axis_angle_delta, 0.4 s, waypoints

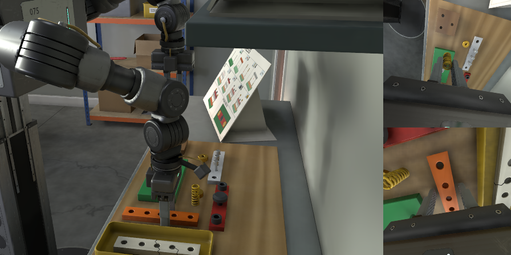R 567 -231 28, 0 0 -100, 18 -98 0, 50. L 471 53 218, 0 0 -100, 98 18 0, 19. Base. Camera 873 -951 588, -30 87 -40, 94 33 1

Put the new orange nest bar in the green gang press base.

right position: -0.1 0.0 -0.1; rotation: -0.96 -0.02 0.29 0.1; gripper: 2.6
left position: 0.0 0.0 0.0; gripper: 1.5
base: 0.0 0.0 0.0
